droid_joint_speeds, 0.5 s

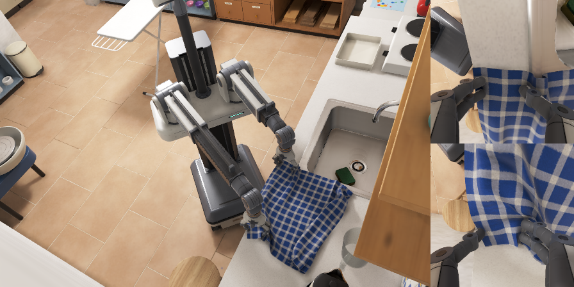R joints -15 88 275 -4 -84 -43, 742 -2 929, 9 -5 -99, 52 86 0, 56, tips 0 -37 145, 12 38 147, -12 35 147. L joints 10 87 23 0 -86 -155, 486 249 927, 0 0 -100, 82 57 0, 53, tips 0 36 145, 12 -35 146, -12 -35 146. Torso joints 689. Camera 1329 -107 2336, -62 4 -78, 28 94 -17

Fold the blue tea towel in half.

[-0.07, 0.00, 0.000, -0.21, -0.01, 0.03, 0.64, 0.000, 0.012, 0.000, 0.000, -0.015, -0.002, 0.000, -0.013, 0.000, 0.00, 0.00, 0.000, 0.00, 0.00, 0.00, 0.57, 0.000, 0.000, 0.000, 0.000, 0.000, 0.000, 0.000, 0.000, 0.000, 0.000]
